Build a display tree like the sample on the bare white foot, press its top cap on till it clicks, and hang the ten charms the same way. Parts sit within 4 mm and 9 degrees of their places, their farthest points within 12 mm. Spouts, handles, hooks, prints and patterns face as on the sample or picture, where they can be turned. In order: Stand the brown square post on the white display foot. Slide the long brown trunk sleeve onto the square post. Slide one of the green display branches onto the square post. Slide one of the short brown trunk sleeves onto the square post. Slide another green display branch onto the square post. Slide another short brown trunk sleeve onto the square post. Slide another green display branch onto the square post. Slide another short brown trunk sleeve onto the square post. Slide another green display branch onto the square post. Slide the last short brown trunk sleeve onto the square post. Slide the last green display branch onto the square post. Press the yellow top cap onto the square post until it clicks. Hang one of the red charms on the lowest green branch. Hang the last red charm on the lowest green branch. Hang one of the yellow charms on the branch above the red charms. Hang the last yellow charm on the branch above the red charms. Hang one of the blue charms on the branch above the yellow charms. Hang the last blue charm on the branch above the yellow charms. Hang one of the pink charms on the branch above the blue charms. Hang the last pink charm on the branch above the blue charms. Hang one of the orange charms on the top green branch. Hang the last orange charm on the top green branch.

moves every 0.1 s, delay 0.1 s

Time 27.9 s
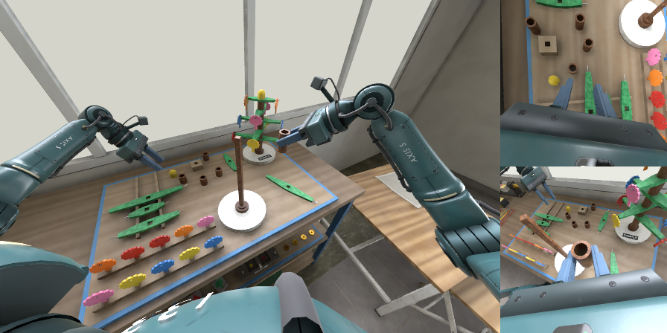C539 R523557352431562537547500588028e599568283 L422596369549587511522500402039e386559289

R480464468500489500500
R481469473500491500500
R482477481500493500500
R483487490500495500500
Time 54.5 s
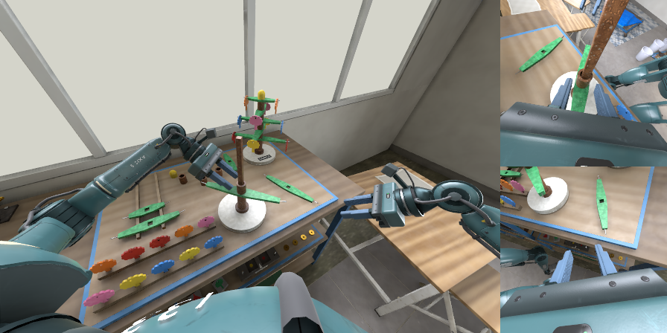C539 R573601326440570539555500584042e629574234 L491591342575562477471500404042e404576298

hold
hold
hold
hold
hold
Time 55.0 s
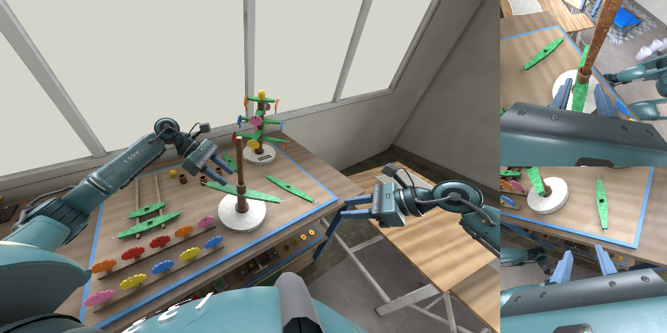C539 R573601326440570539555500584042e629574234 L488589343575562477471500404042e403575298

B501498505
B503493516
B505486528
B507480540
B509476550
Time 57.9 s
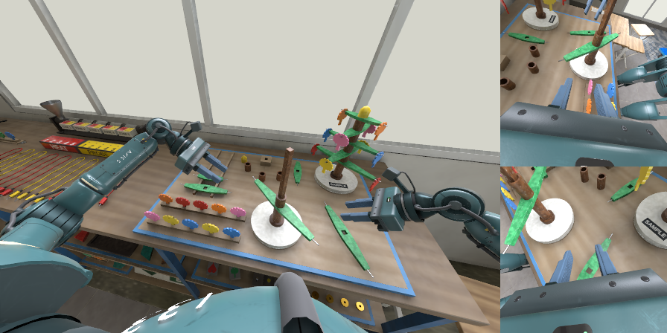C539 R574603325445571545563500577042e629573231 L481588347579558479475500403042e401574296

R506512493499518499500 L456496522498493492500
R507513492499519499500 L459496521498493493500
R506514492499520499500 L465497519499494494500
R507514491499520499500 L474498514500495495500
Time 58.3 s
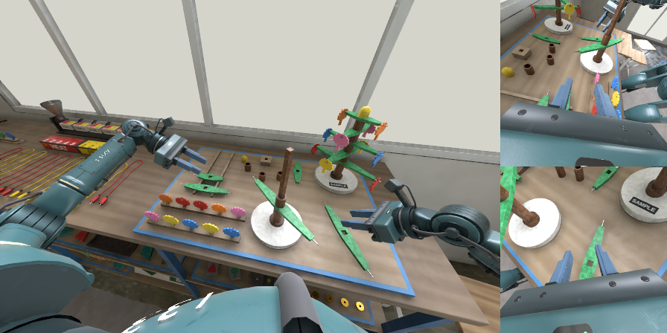C539 R576608322460573556581500558042e631571224 L464586356586549487485500401042e396573293

R507513491499519499500 L483498509500497497500
R507513491499519499500 L492499504
R507513491499519500500
R506512492500517500500
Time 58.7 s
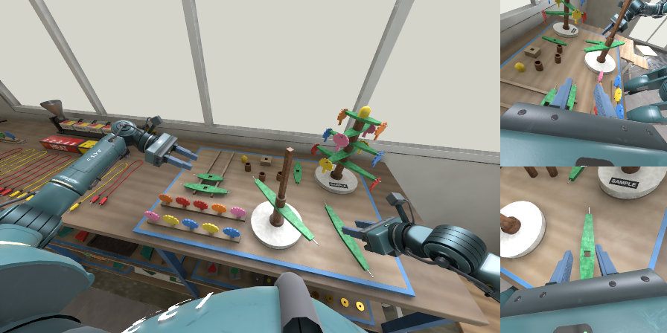C539 R579614318477574563594500534042e630572219 L458586359588546490488500401042e395572292

R505512494500514500500
R503513498500509500500
R501513501499505500500
R500509502
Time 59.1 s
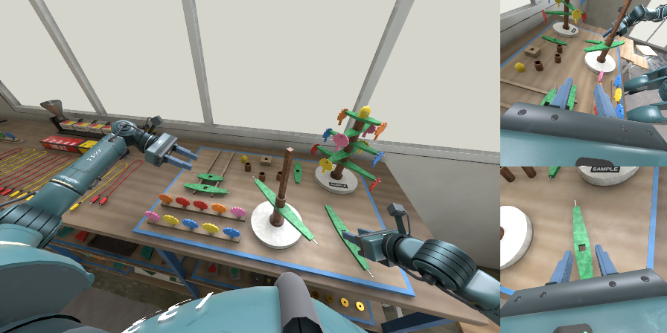C539 R581619316488574566598500517042e627577216 L458586359588546490488500401042e395572292

R500503501500501500500
hold
hold
hold
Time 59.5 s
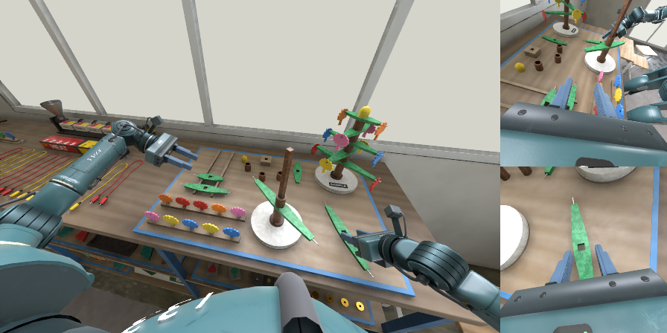C539 R581621317489574566599500516042e626579216 L458586359588546490488500401042e395572292

R497503505
R495507510500501501500
R495511510
R497511506
R499507503
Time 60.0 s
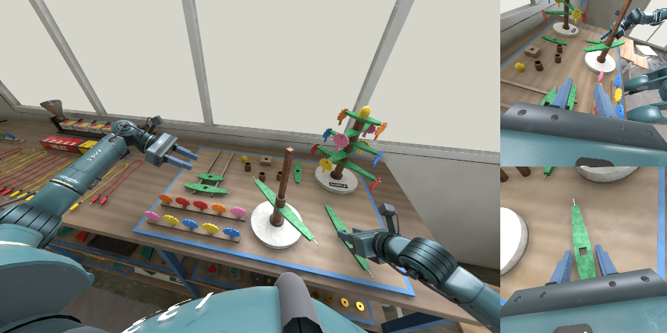C539 R579623320489574566599501515042e624583218 L458586359588546490488500401042e395572292

hold
hold
R500501500500500500460
R500501500500500500460
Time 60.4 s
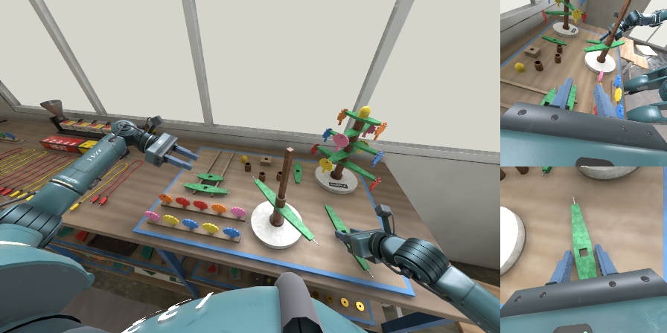C539 R579625320489574566599501515042e623584219 L458586359588546490488500401042e395572292

R500501500500500500463
hold
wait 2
R500493500
R499484501500499500500
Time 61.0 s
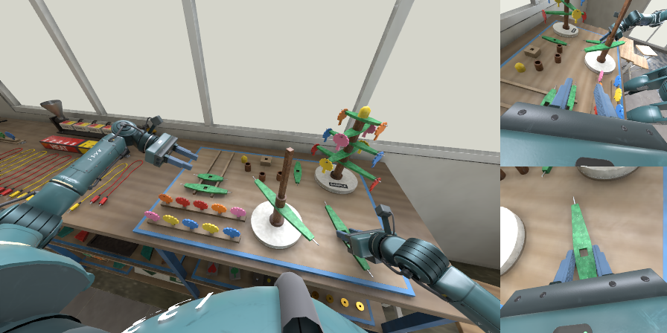C539 R579625320489574566599501515033e623584219 L458586359588546490488500401042e395572292

R498470502500496500500
R495461503500493500500
R491452504501489500500
R487448506501485500500
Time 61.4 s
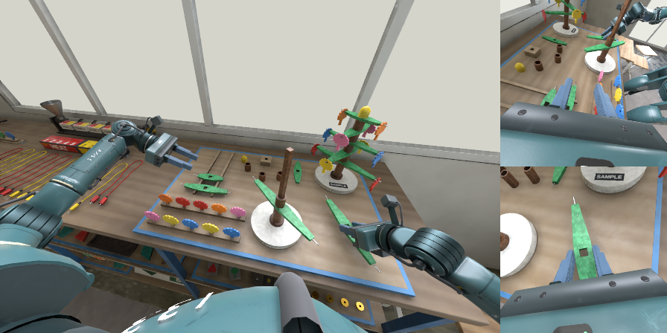C539 R578614321486574566598501520033e626580221 L458586359588546490488500401042e395572292

R486447507500482500500
R485447507500481500500
R485449507500480500500
R484450507500480500500
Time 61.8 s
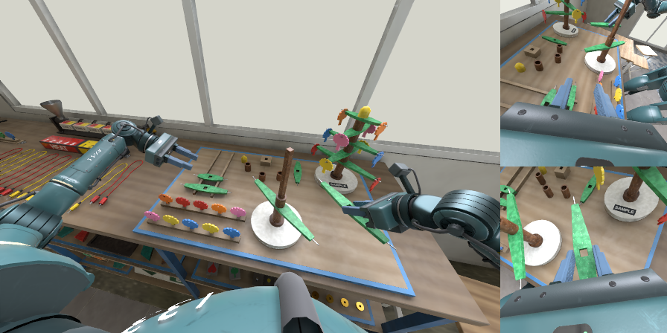C539 R572592324471574561591500542033e629573230 L458586359588546490488500401042e395572292

R483452508500481501500
R483454507501481501500
R482457507501481501500
R482459507500481500500
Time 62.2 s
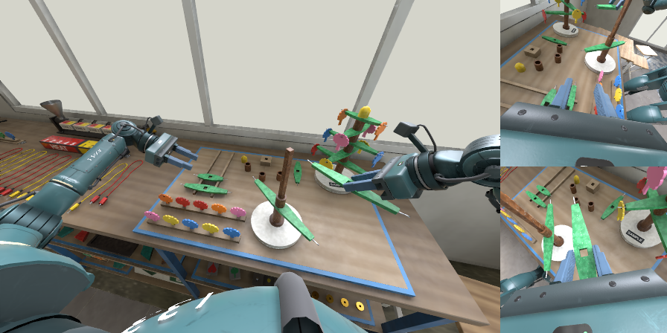C539 R565572327455573551575500566033e628569245 L458586359588546490488500401042e395572292

R481462507500481500500
R481465507500481500500
R481469506500481500500
R480473506500481500500
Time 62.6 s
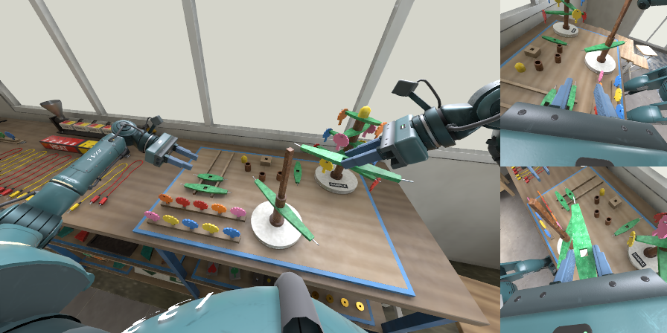C539 R558556329443573537554500584033e623564261 L458586359588546490488500401042e395572292

R480476504500481500500
R480479503500481500500
R482482501500481500500
R482485499500481500500e485485519
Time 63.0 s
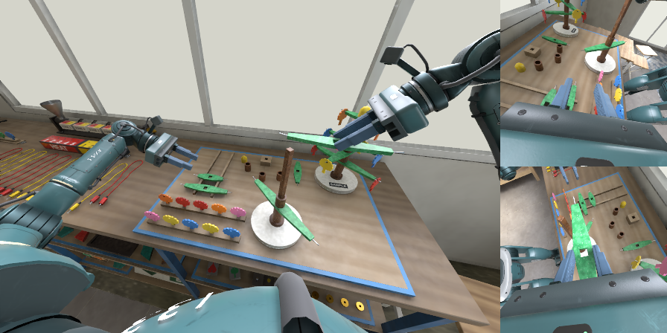C539 R549545331435573519529500596033e615557274 L458586359588546490488500401042e395572292

R483489496500481500500e489481515
R484493494500481500500e492482511
R486496492500481500500e493484509
R488498490500481499500e494485507
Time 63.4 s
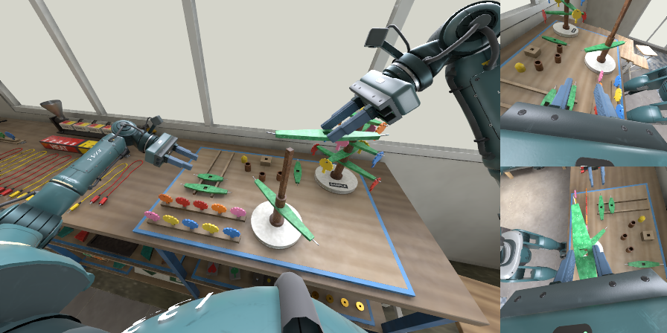C539 R542541330432574501501500600033e610550281 L458586359588546490488500401042e395572292

R491500488500481499500e495485506
R493502486500481500500e496487505
R495504485500481500500e497492503
R498504485500482500500e498492502
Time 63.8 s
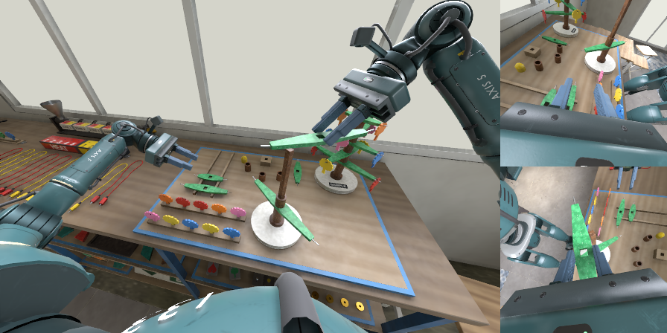C539 R538541325435574483474500596033e608544284 L458586359588546490488500401042e395572292

R498505486499483500500e499492501
R498505489499486500500e500489501
R495505495500490500500e497491503
R493503501500494500500e495493504
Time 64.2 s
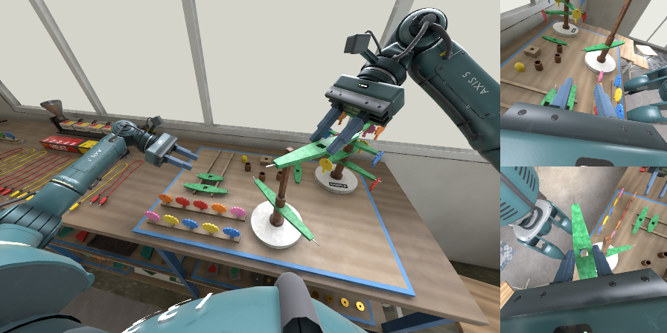C539 R537542319442574467451500587033e607540284 L458586359588546490488500401042e395572292

R495503501500497500500
hold
hold
L500500500
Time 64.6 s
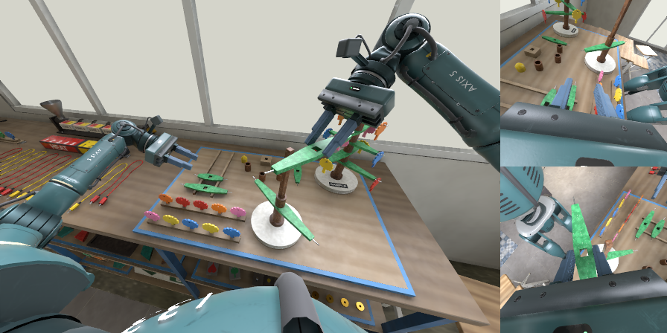C539 R535544319444574464446500584033e606539285 L458586359588546490488500401042e395572292

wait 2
R495500505e496494503 Le500500499
R489500510500500501500e492488506
R483500514e487490508
R482501516e483495510
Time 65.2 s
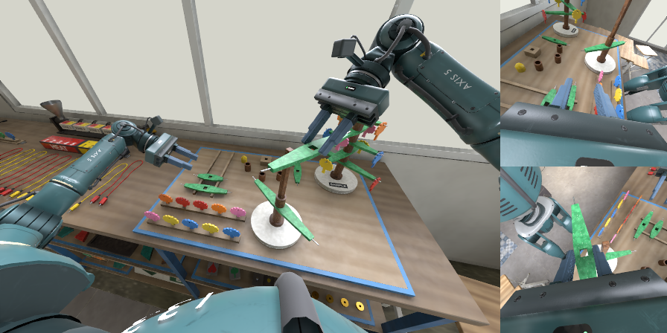C539 R533544321443574464446500584033e604537286 L458586359588546490488500401042e395572292

R482502516e481498511
R484502514e484496509
R490508509501500501500
R496512504
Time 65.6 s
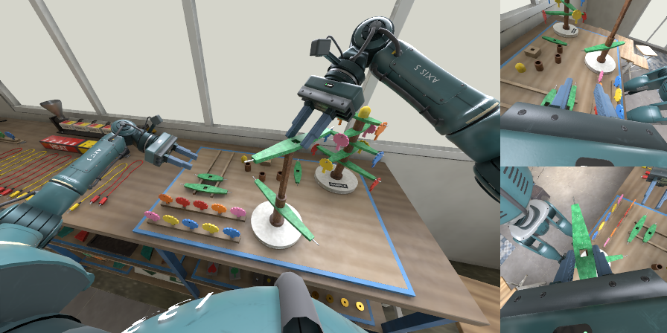C539 R526545327443574464446500584033e597535291 L458586359588546490488500401042e395572292

R499512501
R500508500
R500504500
hold
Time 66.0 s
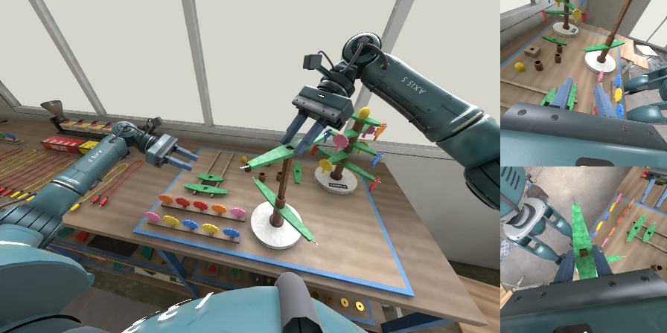C539 R525550329442574465446499584033e597538291 L458587359588546490488500401042e395572292

hold
hold
R500507500
R500516500
R499528499
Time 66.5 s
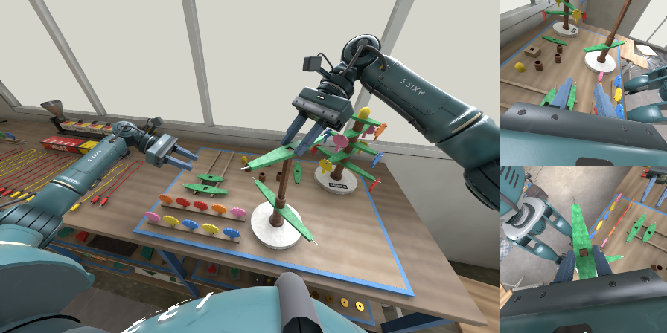C539 R525551329443574465446499584033e597539291 L458587359588546490488500401042e395572292

R499536500
R499543500
R500547500
R500548499
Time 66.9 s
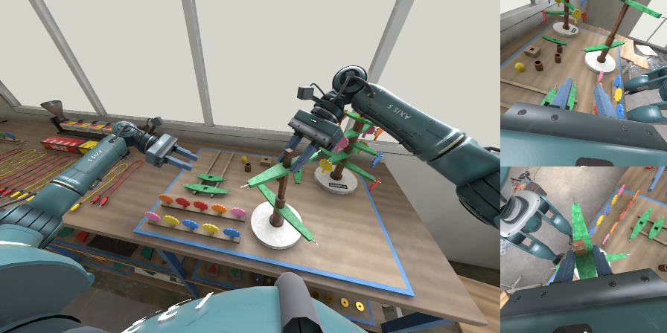C539 R524565329442574465446499584033e599546289 L458587359588546490488500401042e395572292

R500545500
R500537500
R500528500
R500519500
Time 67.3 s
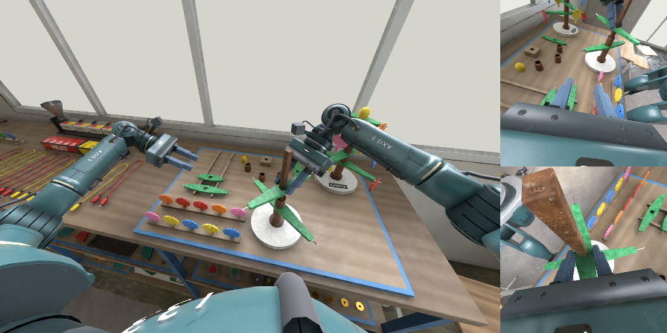C539 R524583329442574465446499584033e599555287 L458587359588546490488500401042e395572292

R500512500
R500506500
hold
hold
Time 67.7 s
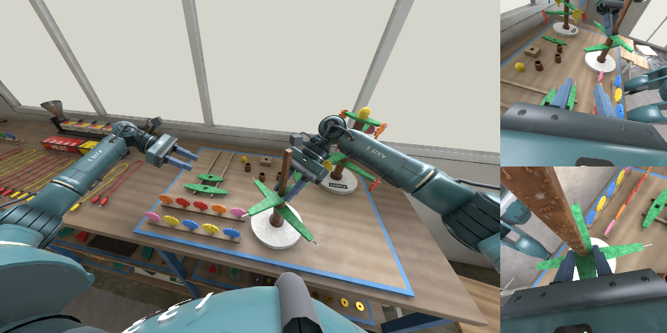C539 R524589329442574465447499584033e599558287 L458587359588546490488500401042e395572292

R500502500500500500511 L505504505500498500500
R501501500 L510508512500496501500
R505495503 L518513520500493503500
R511487505500501500500 L524516526500491504500
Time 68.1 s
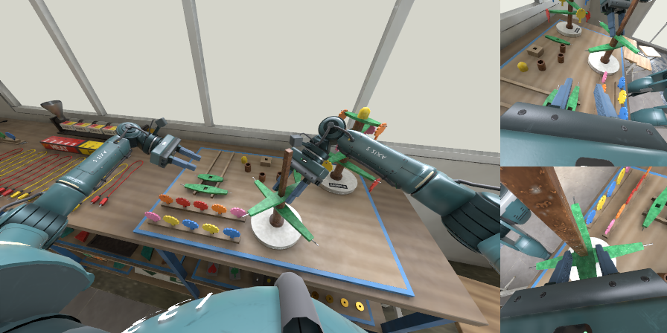C539 R525589329442574465446499584044e599558286 L461589362588547493492500400042e396573293

R519482507499502500500 L530521532499489505500
R527482507498504501500 L533524536499487505500
R532486503498507502500 L534525538500487505500
R536493498498510503500 L534525537500487505500
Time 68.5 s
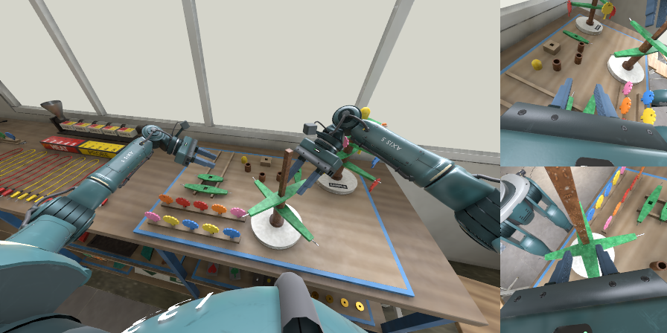C539 R533582331440573466450500587044e602555286 L473598375585553506508499400042e405576299

R541498494498512504500 L534524537499487506500
R547499493497515505500 L533525536499487506500
R551499492497516506500 L531523533499488505500
R553499492498517507500e534500459 L526522527499490504500
